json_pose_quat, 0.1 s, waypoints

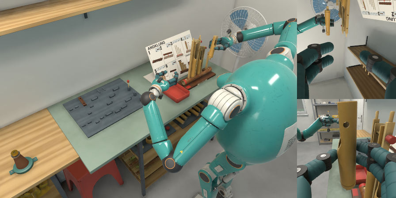R 408 -215 297, 12 99 0, 99 -12 3, 24, tips 0 -21 145, 12 21 146, -12 21 146. L 375 192 292, 36 -93 -1, 93 36 0, 40, tips 0 29 145, 12 -28 147, -12 -28 147. Base. Camera -304 874 961, 59 -46 -66, -63 -78 -2
{"right": {"position": [0.408, -0.215, 0.297], "rotation": [0.462, -0.522, -0.478, -0.535], "gripper": 0.024, "thumb": [0.000, -0.021, 0.145], "index": [0.012, 0.021, 0.146], "middle": [-0.012, 0.021, 0.146]}, "left": {"position": [0.375, 0.192, 0.292], "rotation": [0.578, 0.402, 0.586, -0.400], "gripper": 0.040, "thumb": [0.000, 0.029, 0.145], "index": [0.012, -0.028, 0.147], "middle": [-0.012, -0.028, 0.147]}, "base": [0.000, 0.000, 0.000]}

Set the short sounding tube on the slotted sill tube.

{"right": {"position": [0.425, -0.258, 0.277], "rotation": [0.460, -0.509, -0.479, -0.547], "gripper": 0.009, "thumb": [0.000, -0.005, 0.139], "index": [0.012, 0.009, 0.142], "middle": [-0.012, 0.008, 0.142]}, "left": {"position": [0.374, 0.201, 0.292], "rotation": [0.582, 0.397, 0.590, -0.395], "gripper": 0.041, "thumb": [0.000, 0.030, 0.145]}, "base": [0.000, -0.001, -0.001]}
